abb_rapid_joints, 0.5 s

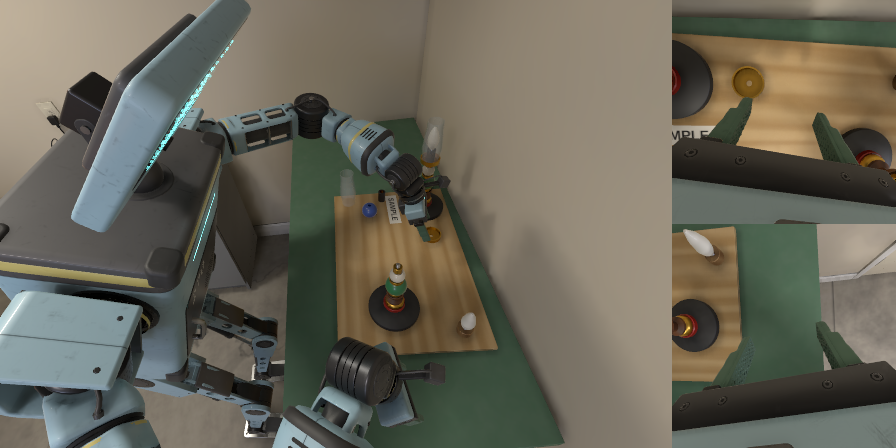R joints 85 57 -63 121 -119 85 50, 502 -251 954, 40 8 -91, 16 -99 -1, 76. L joints 108 34 -98 81 -106 62 41, 643 194 893, 36 -7 -93, -20 -98 0, 76. Torso joints 441. Base. Camera 419 -413 1598, -3 68 -74, 100 -4 -8
T_ROB_R: MoveAbsJ [84.8,56.5,-62.7,121.1,-119.2,84.6,49.8], vmax, fine, tool0;
T_ROB_R: g_MoveTo 76.1;
T_ROB_L: MoveAbsJ [108.0,33.9,-98.4,81.2,-106.4,61.6,41.1], vmax, fine, tool0;
T_ROB_L: g_MoveTo 75.6;
Set_torso [441.0];
Set_base [0.0,0.0,0.0];

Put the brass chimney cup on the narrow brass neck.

T_ROB_L: MoveAbsJ [102.4,33.8,-97.4,67.8,-104.8,54.0,30.3], vmax, fine, tool0;
T_ROB_L: g_MoveTo 79.6;
